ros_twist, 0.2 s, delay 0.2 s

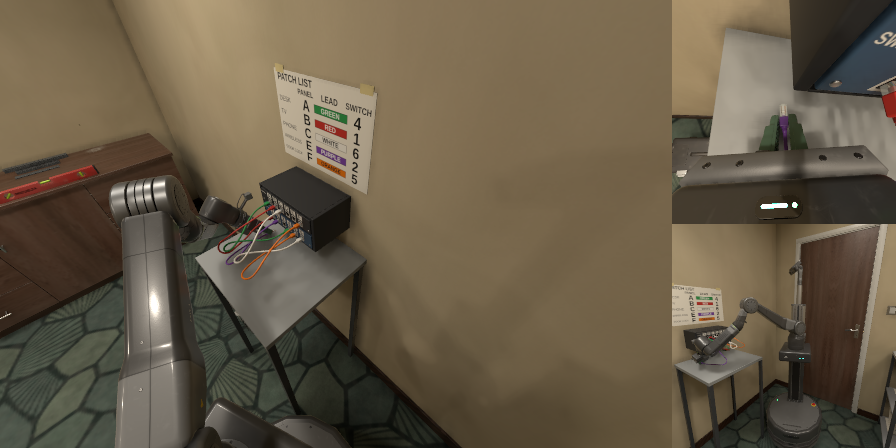R 391 -646 28, -40 -51 -76, -91 31 27, 13. Base. Head -67 42. Camera -136 -80 718, 28 -69 -67, -92 -38 0

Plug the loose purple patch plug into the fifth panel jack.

twist: {linear: {x: -0.013, y: 0.003, z: -0.016}, angular: {x: -0.21, y: -0.58, z: 0.00}}
gripper: {position: 0.012}
cmd_vel: {linear: {x: 0.000, y: 0.000}, angular: {z: 0.00}}
head: {pan: 0.00, tilt: 0.00}
